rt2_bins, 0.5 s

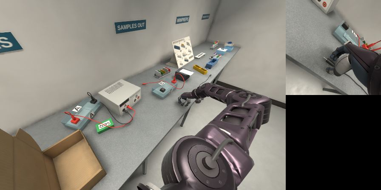R 215 -658 12, 0 -1 -100, 100 -9 0, 30, tips 13 18 104, 20 61 105, 5 61 105, -9 34 55, -18 33 50. Base. Head -50 40. Camera 103 -68 543, 49 -58 -65, -77 -64 0

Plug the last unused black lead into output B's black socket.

0 128 128 128 128 128 128 231 128 131 127 128 122 128 128 122 128 128 128 128 128 128 128 128 128 128 128 128
